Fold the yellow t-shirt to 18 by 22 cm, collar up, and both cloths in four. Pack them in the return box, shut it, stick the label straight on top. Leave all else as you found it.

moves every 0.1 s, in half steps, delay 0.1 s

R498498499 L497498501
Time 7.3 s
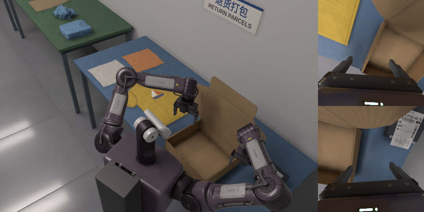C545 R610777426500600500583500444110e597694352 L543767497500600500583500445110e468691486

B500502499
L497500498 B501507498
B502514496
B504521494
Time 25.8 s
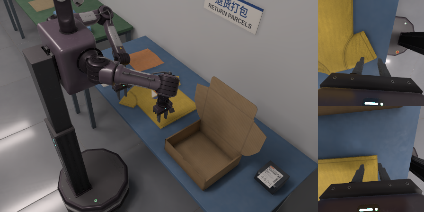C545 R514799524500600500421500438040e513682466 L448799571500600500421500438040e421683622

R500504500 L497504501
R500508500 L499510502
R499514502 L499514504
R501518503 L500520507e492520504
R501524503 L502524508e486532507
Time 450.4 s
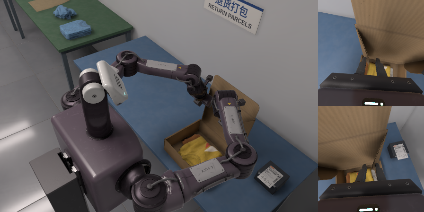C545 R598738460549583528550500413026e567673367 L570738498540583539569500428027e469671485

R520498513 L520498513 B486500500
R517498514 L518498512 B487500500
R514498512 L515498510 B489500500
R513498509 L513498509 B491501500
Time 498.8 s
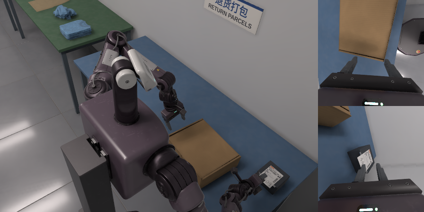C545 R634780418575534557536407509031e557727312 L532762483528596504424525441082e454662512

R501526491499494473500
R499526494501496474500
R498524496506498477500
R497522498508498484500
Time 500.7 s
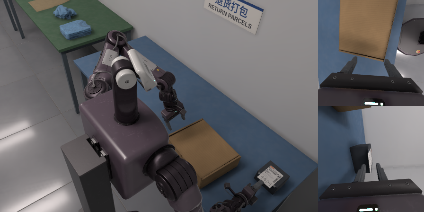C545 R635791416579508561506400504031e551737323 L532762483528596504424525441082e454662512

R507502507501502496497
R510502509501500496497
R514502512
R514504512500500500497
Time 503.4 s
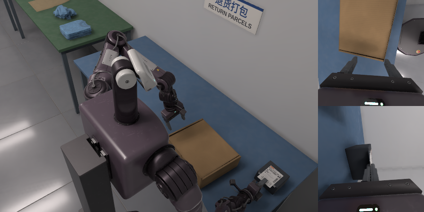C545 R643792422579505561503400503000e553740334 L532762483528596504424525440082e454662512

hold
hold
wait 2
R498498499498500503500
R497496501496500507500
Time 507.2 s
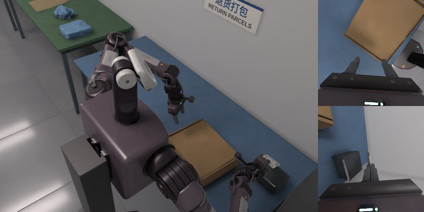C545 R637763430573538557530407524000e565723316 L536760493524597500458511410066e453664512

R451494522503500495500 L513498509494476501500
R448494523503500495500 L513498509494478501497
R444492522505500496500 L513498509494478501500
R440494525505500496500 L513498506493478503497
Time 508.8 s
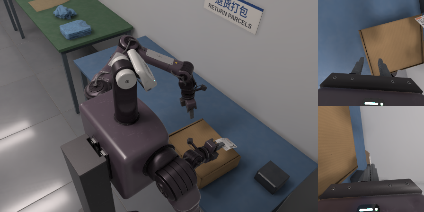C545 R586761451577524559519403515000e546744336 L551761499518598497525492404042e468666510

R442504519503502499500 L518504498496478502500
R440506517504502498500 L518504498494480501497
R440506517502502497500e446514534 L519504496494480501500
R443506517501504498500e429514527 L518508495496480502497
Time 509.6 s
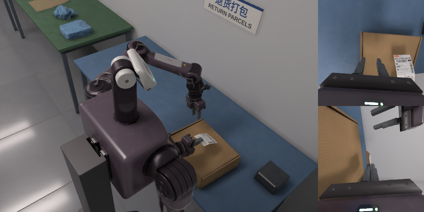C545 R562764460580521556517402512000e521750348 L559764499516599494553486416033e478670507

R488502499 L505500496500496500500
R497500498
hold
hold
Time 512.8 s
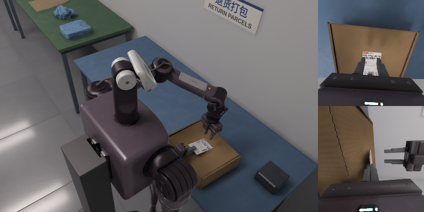C545 R557784461582521553517402511000e512751354 L574774473500600500556500417033e506677485

hold
L498504496
L498510496
L498516496
L498522496
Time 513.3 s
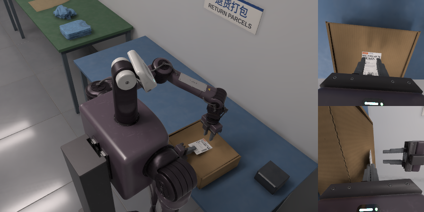C545 R557784461582521553517402511000e512751354 L574776473500600500556500417033e506678485

L496526495
L497528493499500502500
L497528493
L498524496
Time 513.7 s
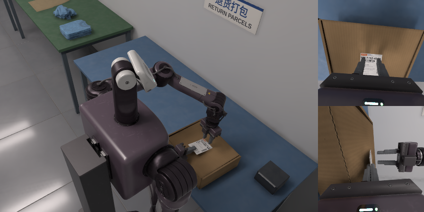C545 R557784461582521553517402511000e512751354 L574782472500600499556500417033e507682484

L498518496
L498512496
hold
hold
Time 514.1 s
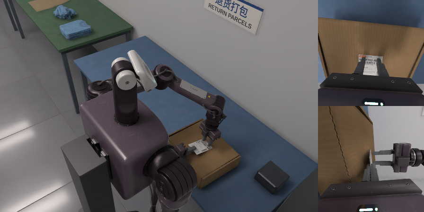C545 R557784461582521553517402511000e512751354 L574786472500600500556500417033e508684482

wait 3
L497500498
L497502498
L498504499
L498504499
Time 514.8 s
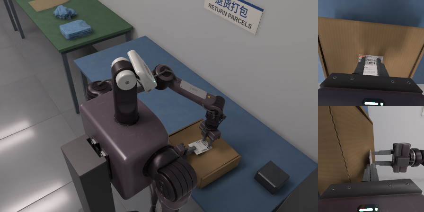C545 R557784461582521553517402511000e512751354 L574786472500600500556500417033e508685482

L498502499
L498502499
L497502498
L497504498
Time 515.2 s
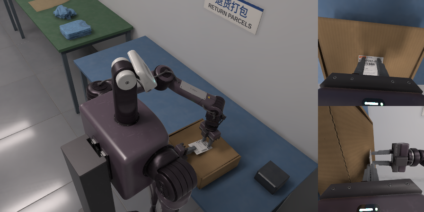C545 R557784461582521553517402511000e512751354 L574787472500600500556500417033e508685482

L498504499501500498500
L498502499
L498502499
L498504499
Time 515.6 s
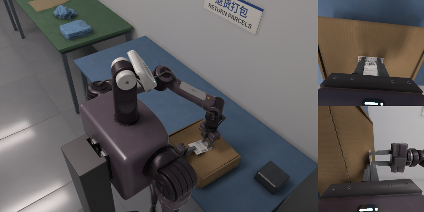C545 R557784461582521553517402511000e512751354 L574788472500600500556500417033e508686482

L498506499
L498498499
hold
hold
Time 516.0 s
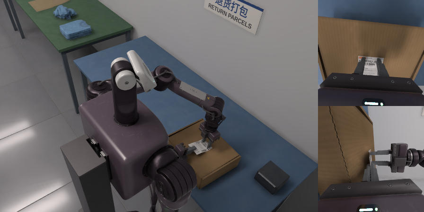C545 R557784461582521553517402511000e512751354 L574788472500600500556500417033e508686482

hold
hold
hold
R498498499500500500509 L498500499500502500500
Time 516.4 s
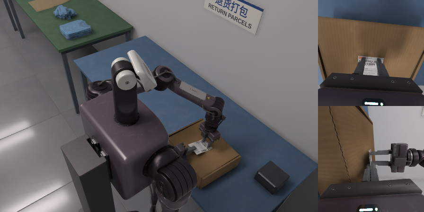C545 R557784461582521553517402511000e512751354 L574788472500600500556500417033e508686482

L498502499
hold
hold
hold
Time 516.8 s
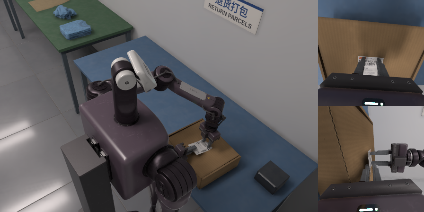C545 R557784461582521553517402511008e512751354 L574788472500600500555500416033e508686482

hold
hold
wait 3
R498500496
R494500494
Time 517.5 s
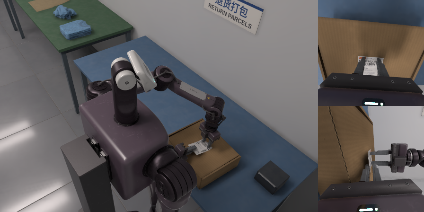C545 R557784461582521553517402511008e512751354 L574788472500600500555500416033e508686482

R490498493
R488498492
R485498490
R483498489
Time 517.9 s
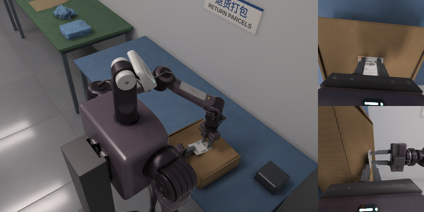C545 R555784460582521553517402511008e511751353 L574788472500600500555500416033e508686482

R483496489
R486496488
R488496489
R488496492
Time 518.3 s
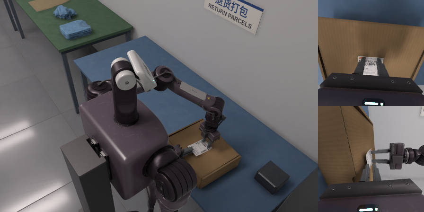C545 R552783458582521554518402511008e510751351 L574788472500600500555500416033e508686482

R490496493
R492496494
hold
hold
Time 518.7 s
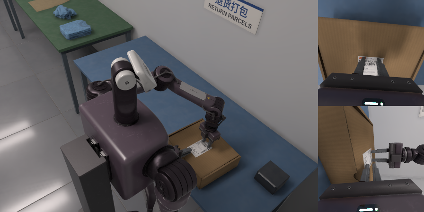C545 R550783456582521553517402511008e509751350 L574788472500600500555500416033e508686482

hold
R502492494500500500540 L498506499
R502486489500500500540 L499508502
R505478482499500502540
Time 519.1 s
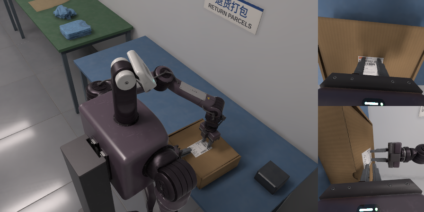C545 R550781455582521553517402512008e509751349 L574788472500600500555500416033e508686482

R508472477499500502540e500498471
R515470471499500502540e493496464
R518468469499500502540e501496462
R521470466499498502540
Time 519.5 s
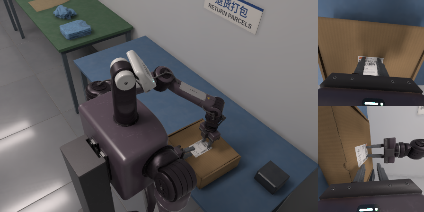C545 R553775450582523553519403513041e509750343 L574788472500600500555500416033e508686482

R524474468500496500540
R526476469500496500500 L497500501
R527476467 L496492499
R527478463499496502500 L488486492
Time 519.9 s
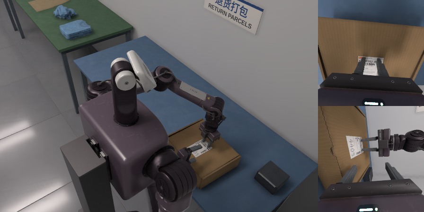C545 R558770443580524555519403513088e513749333 L574788472500600500555500416033e508686482

R527480460 L477486484500500500500
R527482460500496500500 L467492478
R529484461499496502500 L464498475
R531488465499496502500 L469504479
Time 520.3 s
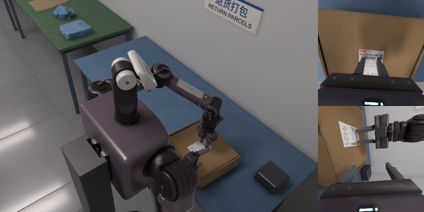C545 R565766434578525558520403515088e520746323 L569786468500600500555500416033e505685486

R527492470 L476508486
R520494477500498500500 L487510494
R513496485 L494508498
R507498490 L497506498
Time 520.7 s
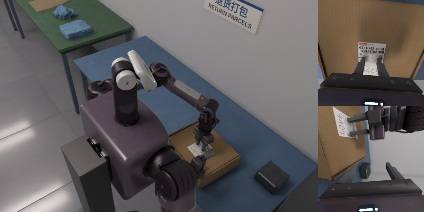C545 R571764428576526559521403516088e526742315 L565788466500600500555500417033e502686488

L498506499
L498508499
L498508499
hold
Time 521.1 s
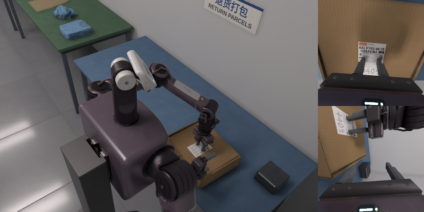C545 R571764428576526559520403516088e527741313 L565789466500600500555500417033e503686488

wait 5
L498500499
L497492498
L488488492
L477486487e493488510
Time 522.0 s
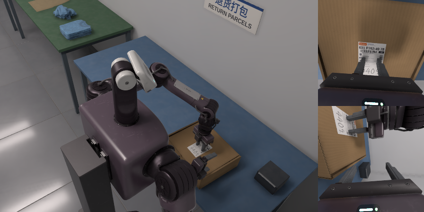C545 R572764428576526559521403516088e527741314 L565788466500600500555500417033e502686488

L471492483
L467498480
L471506483
L479508488
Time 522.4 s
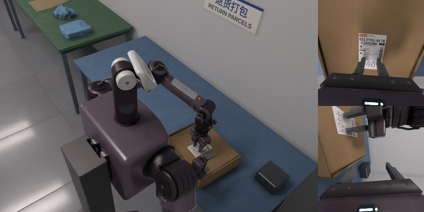C545 R571764428576526559520403516088e527741313 L559787462500600500555500416033e500685491

L487508494
L497508498
L498506499
L498506499
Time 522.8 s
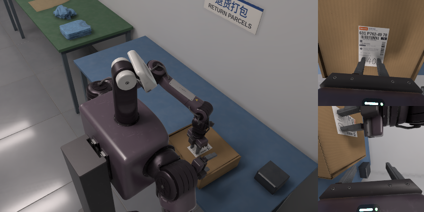C545 R571764428576526559521403516088e527741313 L557789461500600500555500417033e499686492

L498508499
L498508499
hold
hold
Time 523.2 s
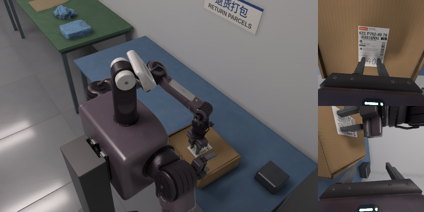C545 R571764428576526559520403516088e527741314 L557789461500600500555500417033e499686492

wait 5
L498498499
L497488498
L497476498
L497474498
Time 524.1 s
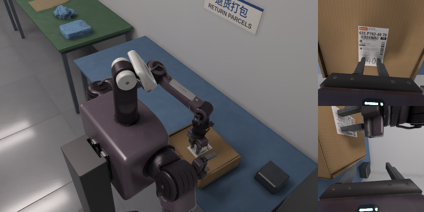C545 R572764428576526559521403516088e527741314 L557788460500600500555500417033e499686492

L497482498
hold
hold
hold
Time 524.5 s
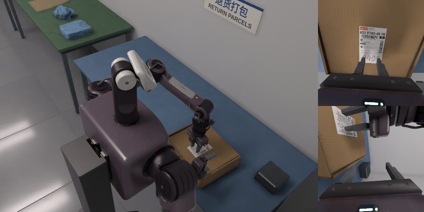C545 R571764428576526559520403516088e527741313 L557785460500600500555500416033e498684493

hold
L497500501
hold
L497500501500498500500
L497498501
hold
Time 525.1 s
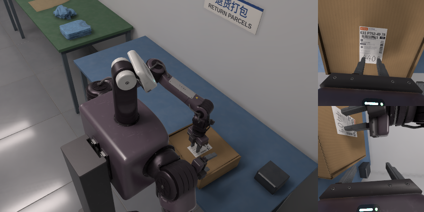C545 R571764428576526559520403516088e527741313 L557785460500600500555500417033e498684493

hold
L494488501501500498540
L491474503502500497540e491480510
L486458507503500495540e483472518
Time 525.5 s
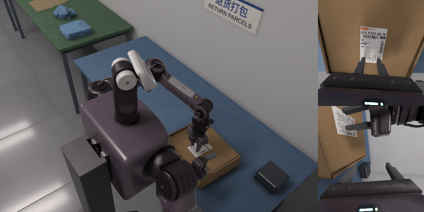C545 R571764428576526559521403516088e527741313 L556783461500600500556500417033e498684493

Re508502503 L479448513504500493540e475468522
L474440521506500492537
L474438528507500490500
L470446533507500493500
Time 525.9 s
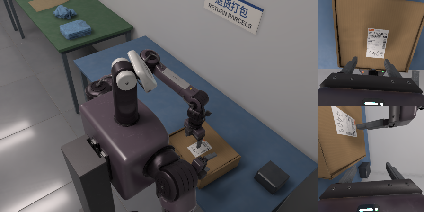C545 R571764428576526559520403516088e528741314 L552771464506600504556500417087e492676499

L472454531506500494500
L478466526503500495500
L484478520502500497500
L491488510
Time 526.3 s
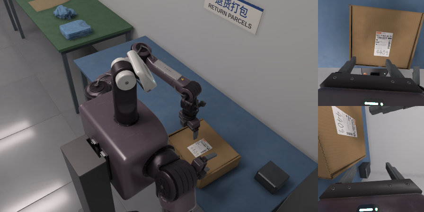C545 R571764428576526559520403516088e528741314 L547762471511599508556500417088e482671504

hold
hold
hold
hold
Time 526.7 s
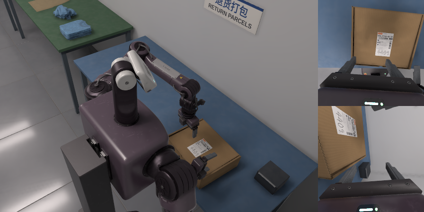C545 R571764428576526559520403516088e528741314 L546761472511599508556501417088e481670505

B497500500
B486500500
B472501500
B459501500
